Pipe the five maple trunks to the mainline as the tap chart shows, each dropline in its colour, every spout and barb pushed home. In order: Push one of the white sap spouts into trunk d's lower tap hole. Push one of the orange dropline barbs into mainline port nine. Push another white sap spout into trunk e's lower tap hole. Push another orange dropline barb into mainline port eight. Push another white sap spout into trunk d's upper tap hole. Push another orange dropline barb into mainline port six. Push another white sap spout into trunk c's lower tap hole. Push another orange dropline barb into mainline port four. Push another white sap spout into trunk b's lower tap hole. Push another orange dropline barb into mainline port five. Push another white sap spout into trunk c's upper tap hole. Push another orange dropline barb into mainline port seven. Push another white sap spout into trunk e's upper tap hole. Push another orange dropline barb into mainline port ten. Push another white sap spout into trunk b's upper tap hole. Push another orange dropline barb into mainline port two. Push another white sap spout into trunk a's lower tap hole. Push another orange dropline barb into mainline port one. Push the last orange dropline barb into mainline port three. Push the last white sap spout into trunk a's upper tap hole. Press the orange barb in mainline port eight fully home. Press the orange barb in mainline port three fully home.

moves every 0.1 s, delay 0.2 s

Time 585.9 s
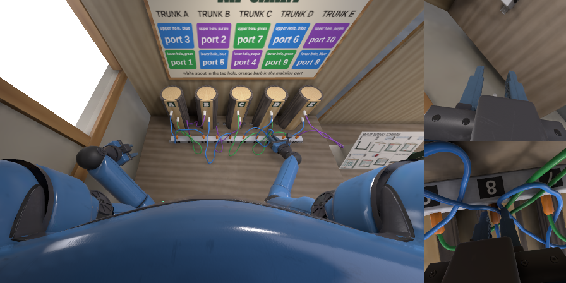C562 R596704368483551584402499481025e562649256 L404655317498587550554543427036e449650241 E500562

R499501499500500500503 L501501502500501501500
R501499492501500500500 L506504506501505504500
R504496482501500500503 L513509511502510507500
R506493472 L521514516503516511500
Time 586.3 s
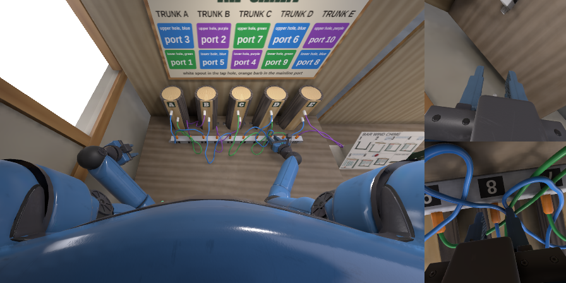C562 R596704367483551585402499481033e562650256 L404655318497587550552544427036e449650240 E500562

R507488465500500499500 L528516520504520515500
R507480459500499498500 L532518522504522517500
R509473456501497495500 L533518522504523518500
R510467457501493488500 L534518521504523519500
